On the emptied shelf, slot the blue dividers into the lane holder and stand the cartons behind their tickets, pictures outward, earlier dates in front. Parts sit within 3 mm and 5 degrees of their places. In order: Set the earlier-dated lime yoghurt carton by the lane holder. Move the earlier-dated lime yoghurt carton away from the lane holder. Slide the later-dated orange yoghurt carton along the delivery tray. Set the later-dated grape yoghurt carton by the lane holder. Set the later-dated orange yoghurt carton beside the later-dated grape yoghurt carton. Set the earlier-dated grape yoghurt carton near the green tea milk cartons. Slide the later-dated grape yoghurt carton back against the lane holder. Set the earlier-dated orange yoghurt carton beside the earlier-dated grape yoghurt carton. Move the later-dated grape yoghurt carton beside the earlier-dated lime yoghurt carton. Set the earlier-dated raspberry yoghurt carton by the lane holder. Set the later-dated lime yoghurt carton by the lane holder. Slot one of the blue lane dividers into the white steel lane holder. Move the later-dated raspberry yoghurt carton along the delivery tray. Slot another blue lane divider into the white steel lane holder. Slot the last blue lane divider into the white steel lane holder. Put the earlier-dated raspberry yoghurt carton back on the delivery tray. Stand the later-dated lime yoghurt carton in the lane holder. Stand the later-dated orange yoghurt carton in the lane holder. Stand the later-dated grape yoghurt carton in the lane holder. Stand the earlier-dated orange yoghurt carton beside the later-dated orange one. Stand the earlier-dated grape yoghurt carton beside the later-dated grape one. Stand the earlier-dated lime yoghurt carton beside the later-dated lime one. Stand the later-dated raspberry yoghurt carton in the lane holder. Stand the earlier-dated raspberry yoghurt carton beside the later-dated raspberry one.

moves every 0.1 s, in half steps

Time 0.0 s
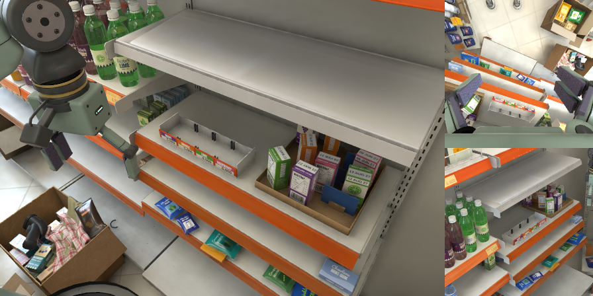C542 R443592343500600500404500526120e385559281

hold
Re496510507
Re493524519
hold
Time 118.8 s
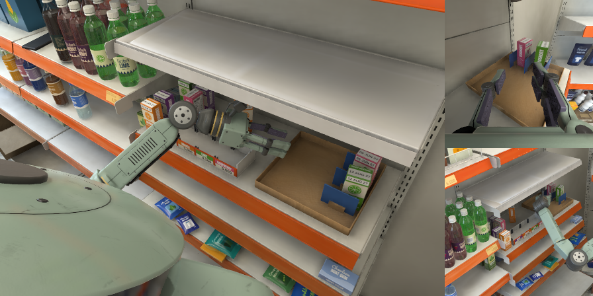C542 R531633402595529487486500401048e405659365

R597498436500540500500
R596500440500536500500e579494555
R593502441500532500500e578490549
R581506450500526500500e573494539
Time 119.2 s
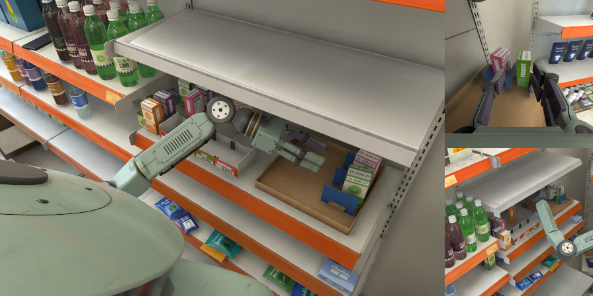C542 R550633389588529463461500408048e422657376

R566510461500518500500e555500526
R539508477500508498500e533500515
R517504492
R502500499500500500500
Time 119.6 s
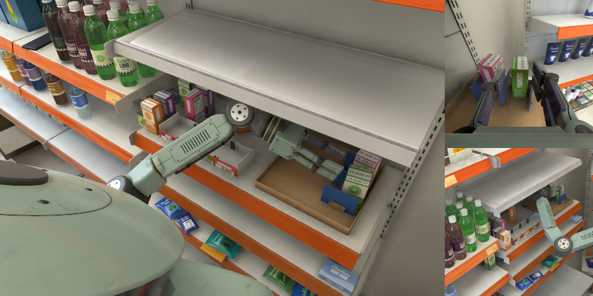C542 R558634385586529458456500410048e430657380

hold
hold
R517508490
R535516482500502500500
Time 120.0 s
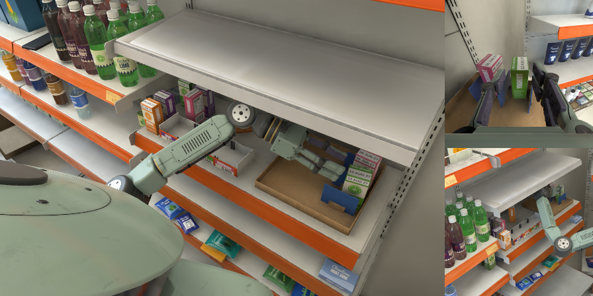C542 R560635384586529458456500410048e430657381

R548524475
R543524478
R534520482
R521512491
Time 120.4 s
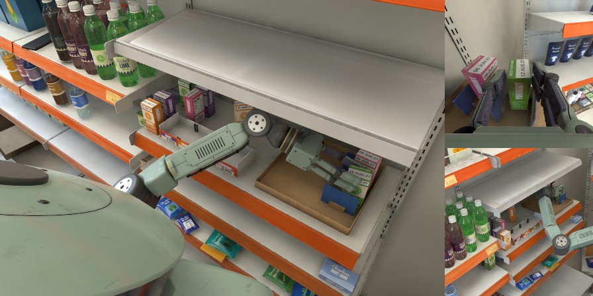C542 R568640380585529457455500411048e436658382

R509506496
hold
hold
R498500500500500500487
hold
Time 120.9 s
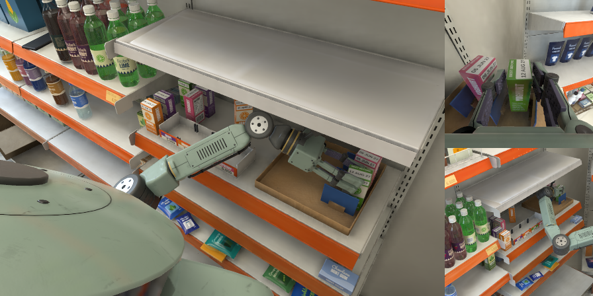C542 R568640379585529457455500411048e436658382

hold
hold
R500496500
R502482500
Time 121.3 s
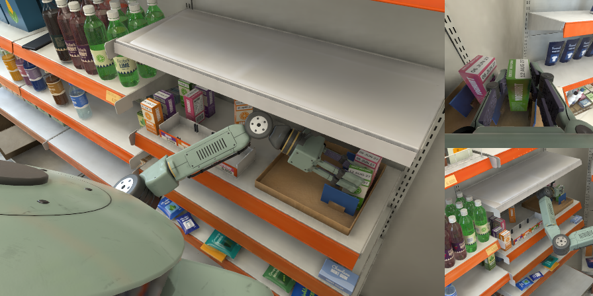C542 R568640379585529457455500411037e436658382

R500468502
R495464503
R492470506
R495482505
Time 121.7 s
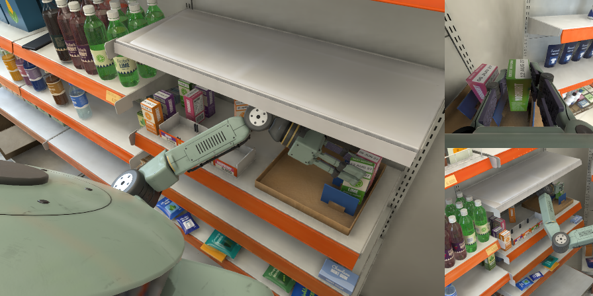C542 R568634380585530457455500411037e437654383

R498492501499500498500
hold
R500500500
R497500503
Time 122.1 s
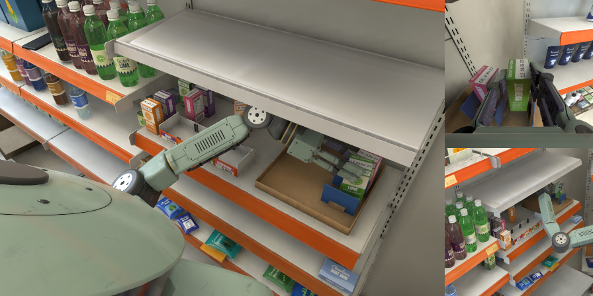C542 R567633380586529457455500411037e437655383

R482498514
R464494528500498500500
R441492547
R427492560500496498500
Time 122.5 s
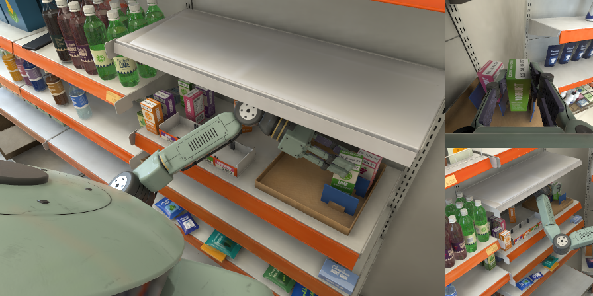C542 R561632385586529458456500410037e433656382

R420494573499496498500
R422496573498496500500
R425496578500494500500
R426498580500494498500
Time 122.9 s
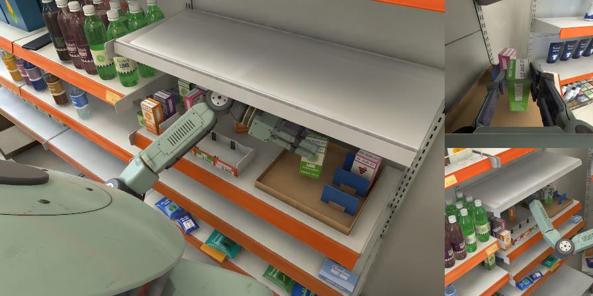C542 R545631401588528461459500409037e426658379

R428498581500494498500
R429500583500492500500
R429502583500492502500
R432510580500492502500e490484498
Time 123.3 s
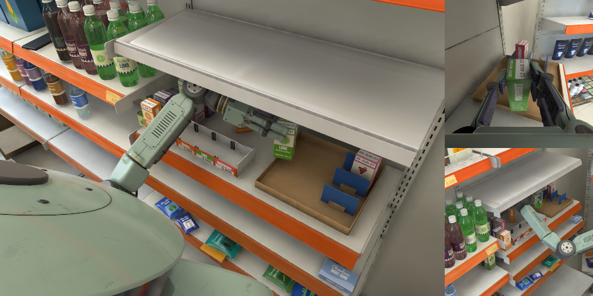C542 R530631418590528465464500407037e424657378

R431522575500492500500e490490498
R433530568502494500500
R446534550501496502500
R465532532501496502500
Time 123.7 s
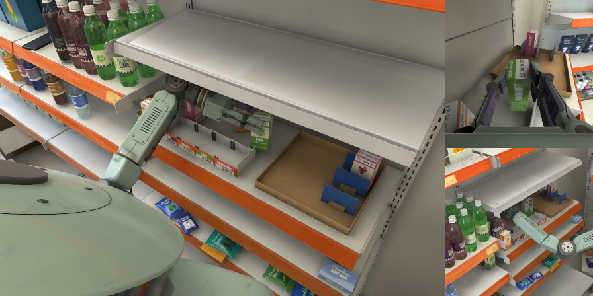C542 R516637431591528469468500405037e422656377

R484526515
R494520507
hold
R500502500
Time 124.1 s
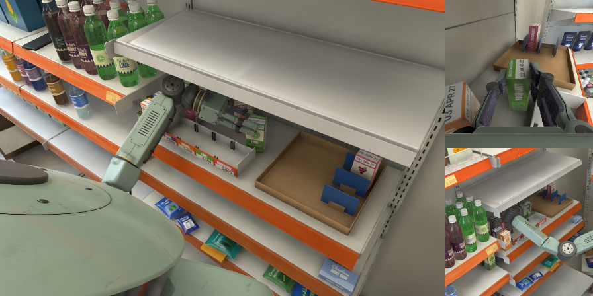C542 R514641433591529470469500405037e422657376

hold
hold
R500502500500500500508
hold
hold
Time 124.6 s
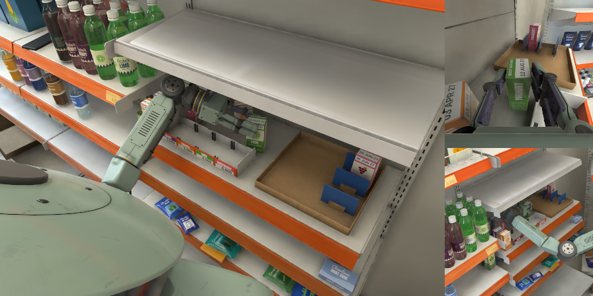C542 R514641433591529470469500405045e422658376

hold
R491494502
R473484508
R460476513
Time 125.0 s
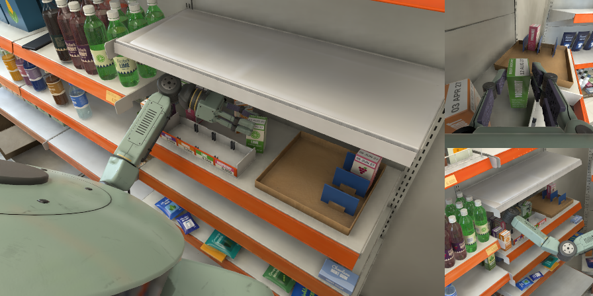C542 R511639434591529470469500405045e421657376

R455472513500502500500
R463470509498504500474
R478470498498508500500
R502474484500514498500
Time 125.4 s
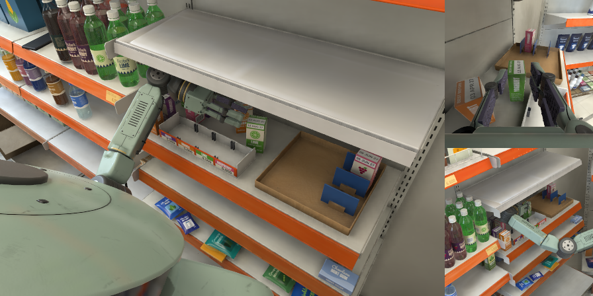C542 R504633435590528466465500406037e421652377

R525480465500520498500
R548488448499524498500
R564494434500526500500
R575498424501526502500
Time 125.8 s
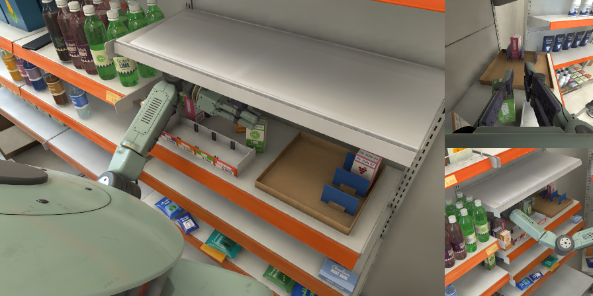C542 R515631424583528452450500414019e427652380

R577500423503524505500
R573504422503520505500
R572512419504516507500e515502506
R568520420506510508500
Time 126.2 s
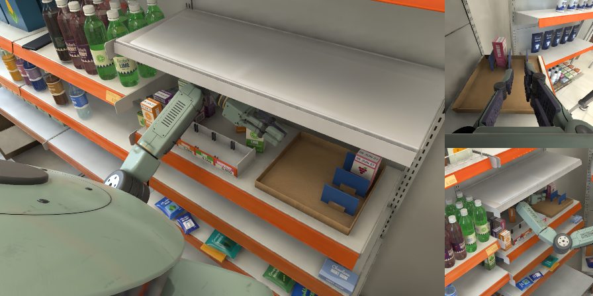C542 R530632407574533442439500421019e431653382

R568528420506506508500
R565536424506502508500
R562540425506500508500
R554536435505498505500
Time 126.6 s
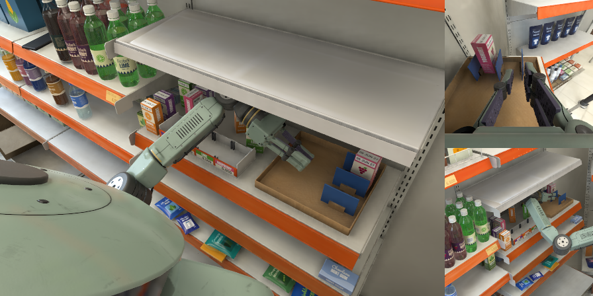C542 R543640391571540442437500422019e432655382

R541530451503498505500
R526520471501498502500
hold
hold
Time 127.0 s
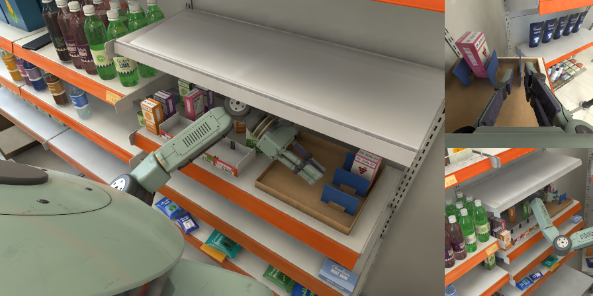C542 R548643386571541443438500422019e433657381

R500500500
R500500500
R508506492
R520516478
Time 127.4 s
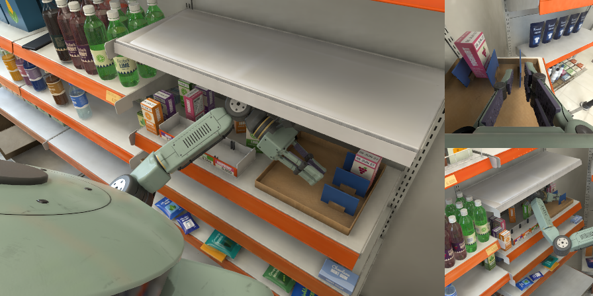C542 R549644385571541444438500422019e433657381

R536524466
R542528463502500500500
R539526469
R526518480500500500500
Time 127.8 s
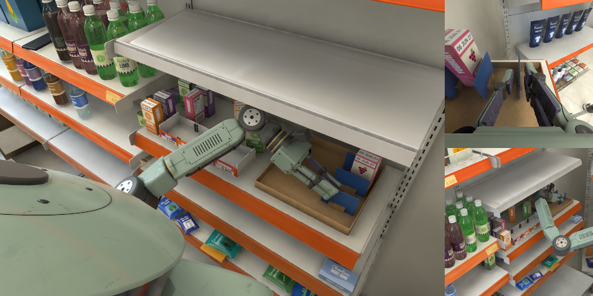C542 R557649378571542444438500422019e436660382

R513510489
R505504495
hold
hold
R500500500500500500481
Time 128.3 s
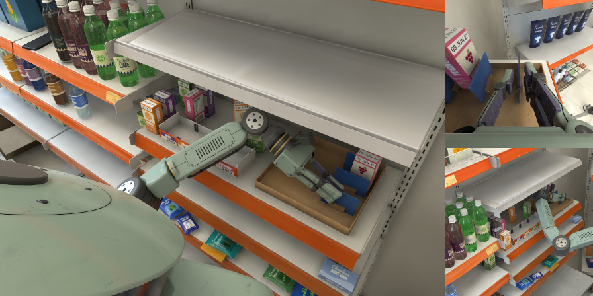C542 R558650377571542444438500422019e437661382

hold
hold
hold
hold
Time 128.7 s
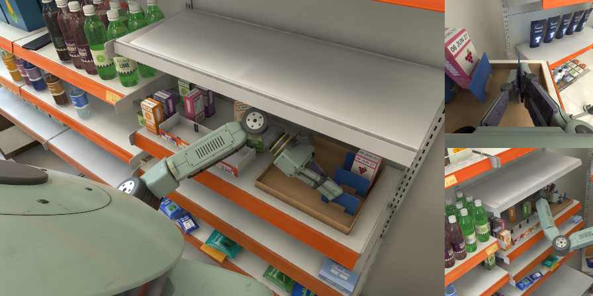C542 R558650377571542444438500422003e437661382

hold
hold
hold
hold
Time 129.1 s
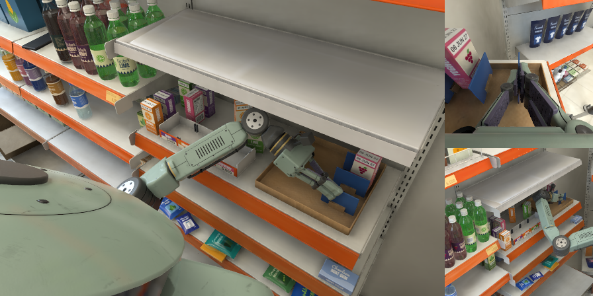C542 R558650377571542444438500422002e437661382

hold
R500494500
R500484500
R500476500e501478504
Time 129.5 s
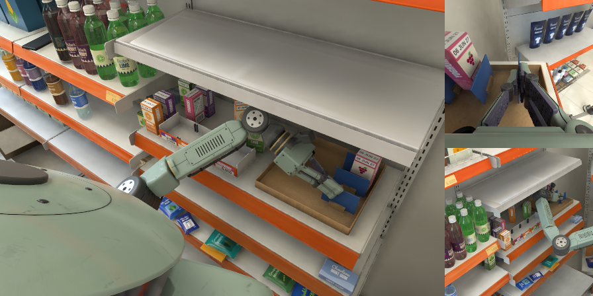C542 R558648377571542444438500422002e437660382

R500474500
R498474501
R495478503500498500500
R495486503
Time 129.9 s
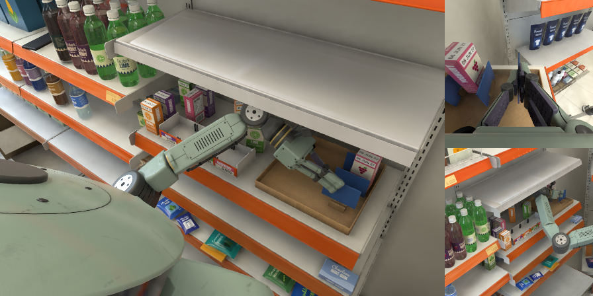C542 R557643378572542444438500421002e437656383

R498494501
hold
hold
R485498509500492500500
R468494519500482500500
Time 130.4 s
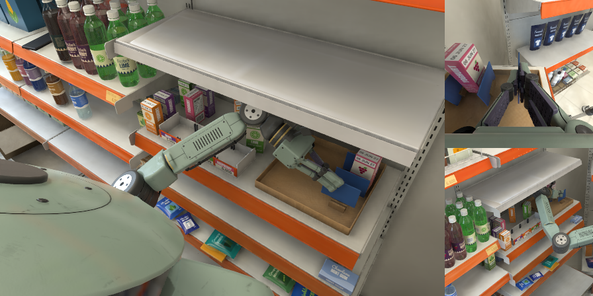C542 R556643378572542445440500420002e435655383

R448492532498470500500
R439492538498464500500
R431492543500460500500
R430492542500460500500
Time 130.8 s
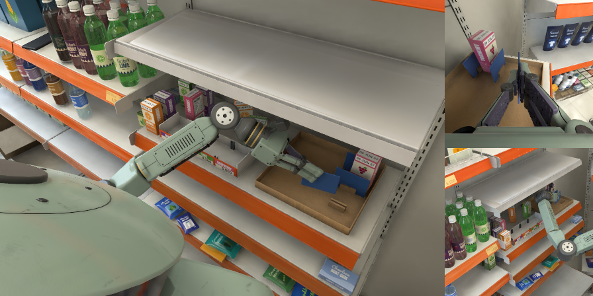C542 R544641386584542464461500408002e419656375

R430492542500460500500
R427492545500460500500
R429488544501460502500
R426486547500458502500
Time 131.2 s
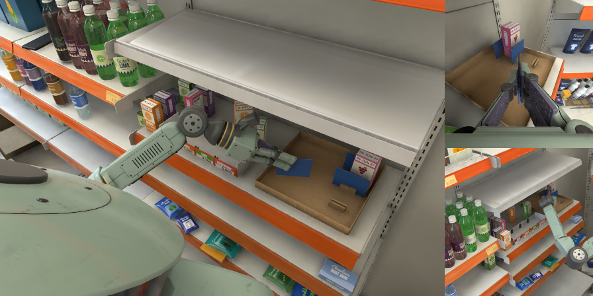C542 R530639395590542490489500401002e403654363

R429486546500460502500
R429488546500460502500
R428486548499460504500
R426486547500460502500e450458436
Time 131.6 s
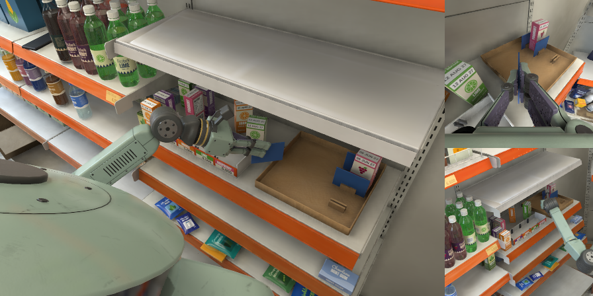C542 R515636404589543516517499402002e391648351

R425488551500458502500e454454437
R426492549500460502500
R425494553499458504500
R423500553499458504500
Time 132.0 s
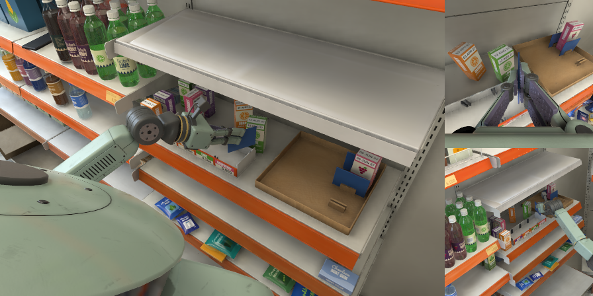C542 R499635415580545540545499411002e383639339

R425500551500458502500
R425502551500460502500
R428508550500462502500
R432512549500462502500
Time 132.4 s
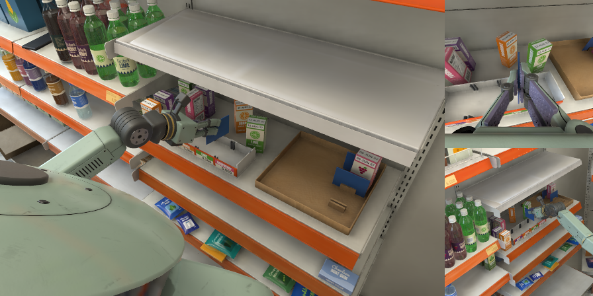C542 R484635425565546560568500427002e380630329

R449520537500472502500
R469522523500482502500
R485518511
hold
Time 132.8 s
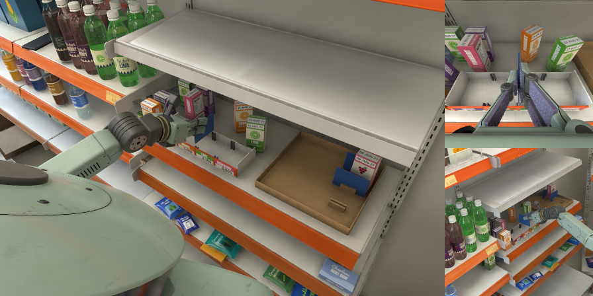C542 R477639431555547569578500438002e379627326

hold
hold
R502504500500498500500
R501508502
R501512502
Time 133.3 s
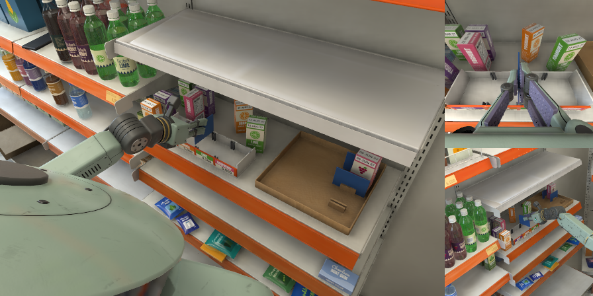C542 R477640431554547570579500438002e379627326

R500512500
R501508502
R503504505
R503504503503500497500
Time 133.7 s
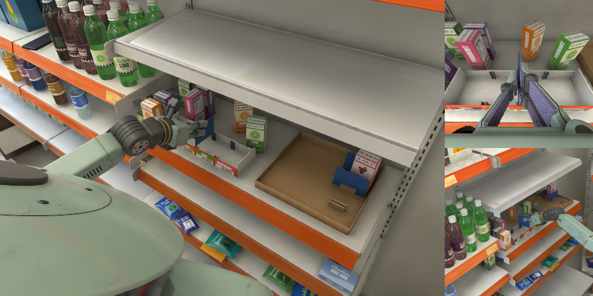C542 R477642431554547569579500438002e379628327

R500510500505500495500
R500514500508500494500
R500518500508500494500
R500522500
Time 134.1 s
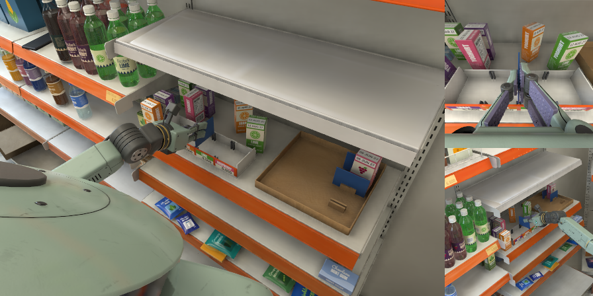C542 R476643431556542571579500438002e378632325

R500524500
R500524500
R500522500
R500516500
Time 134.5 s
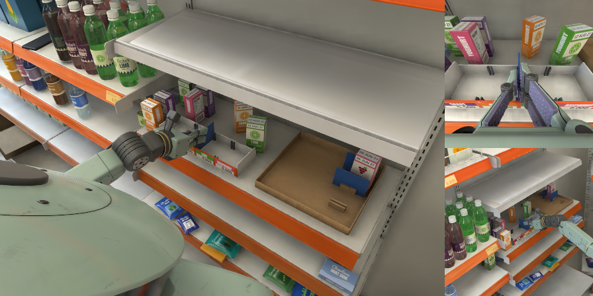C542 R477648431556541572579500438002e378636325

R500512500
hold
hold
R500502500500500500510
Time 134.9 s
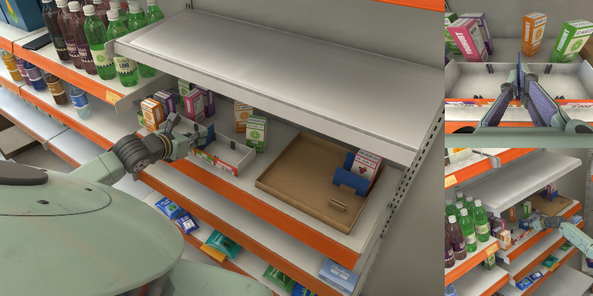C542 R477649431556541572579500438002e377637325

R500502500500500500508
hold
hold
R497496497
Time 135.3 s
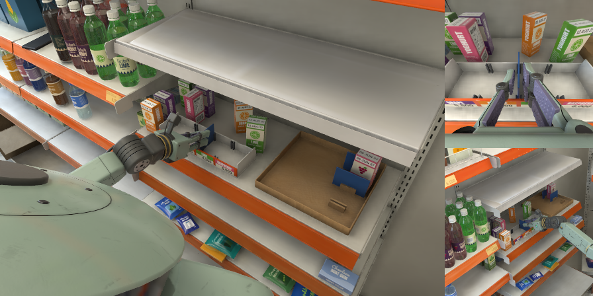C542 R477650431556541572579500438014e377637324

R486488482
R475478467
R471472458500502500500
R478470457500506500534
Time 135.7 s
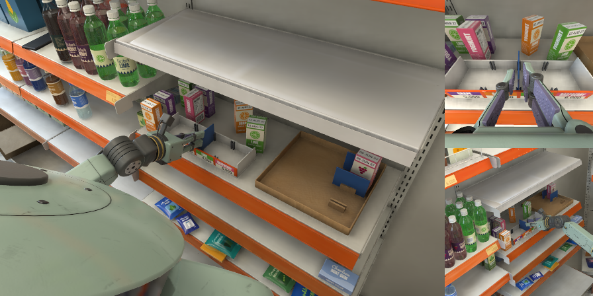C542 R472646425556541572579500438014e376636317

R500470461500514500500
R526472463502524499500
R552478472503532497500
R570482474501538496500
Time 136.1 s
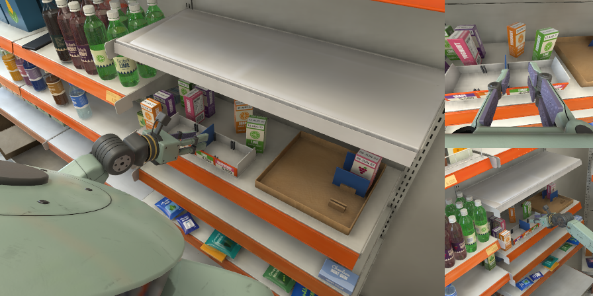C542 R476640418567539563569500428038e375639315

R583484480501542496500
R587488483502542499500
R586490487503540497500
R584490486501538496500
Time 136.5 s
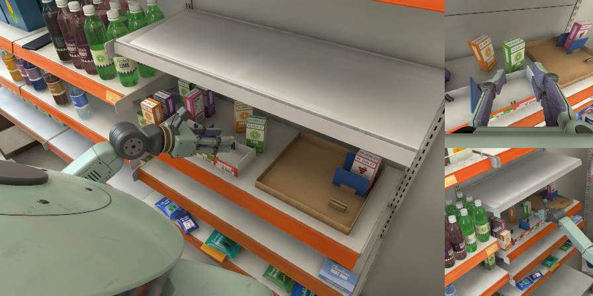C542 R494637414583537542545500411048e380647332

R568494490501530496500
R549496492500522498500
R526498496500512498500
hold
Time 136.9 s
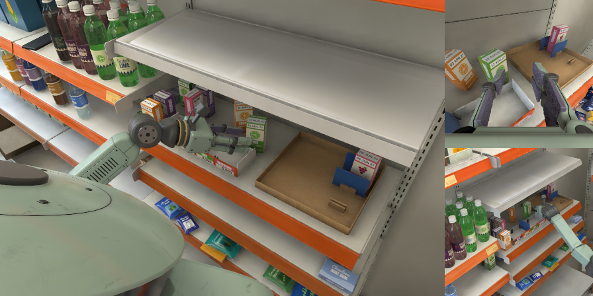C542 R504636412589536527529500404048e386651343

hold
hold
hold
Re499492498
Re500492498
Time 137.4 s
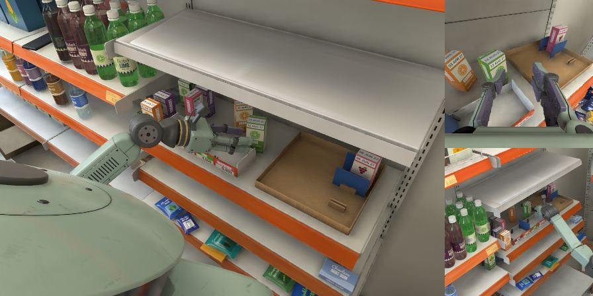C542 R504636412590535527529500404048e386651343

R500502500e499490496
Re500490494
Re500486494
Re498484491
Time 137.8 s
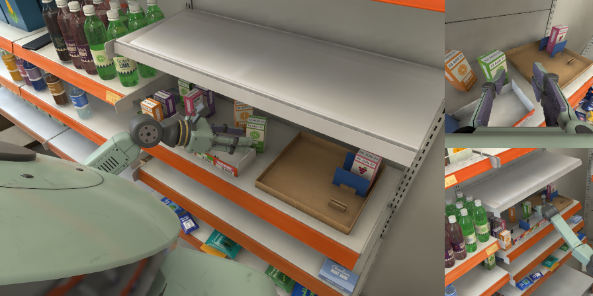C542 R505637412590535527529500404048e385648342

Re500486492
Re500484492
Re502484492
Re502484492
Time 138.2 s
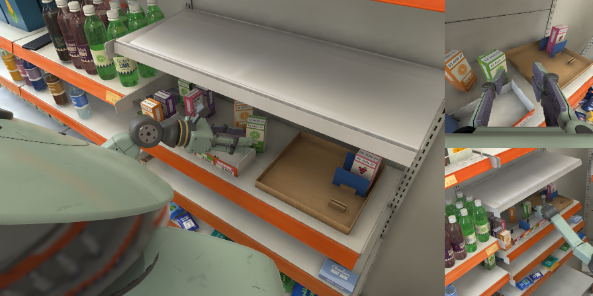C542 R505637412590535527529499404048e385645340

Re502482492
Re502484492
Re502482492
Re502482492
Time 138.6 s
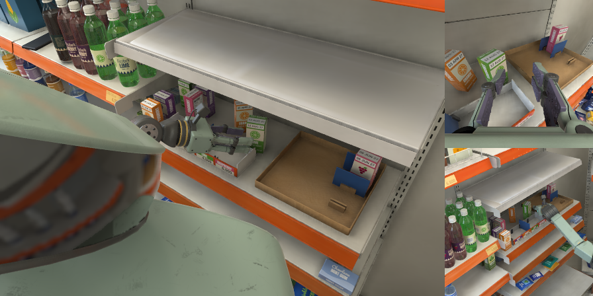C542 R504637412590535527529500404048e385642338

R500500500e502482492
R500498500e504484493
Re503488495
hold
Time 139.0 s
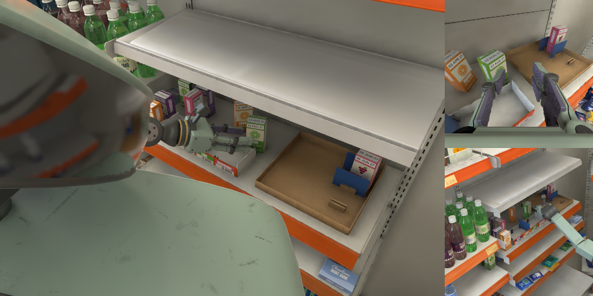C542 R505636412590535527529500404048e386639336

hold
hold
hold
hold
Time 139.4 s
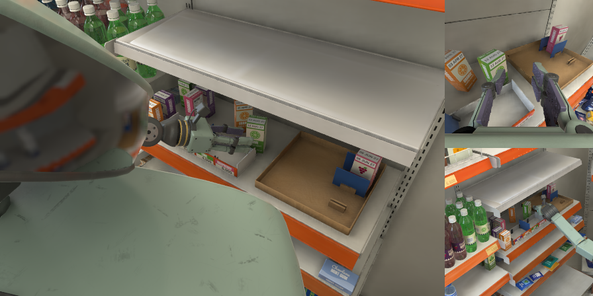C542 R505637412589536527529500404048e386639336

R517498496500508500500
R539496493500518500500
R564494491500530498500
R577492490501536496500
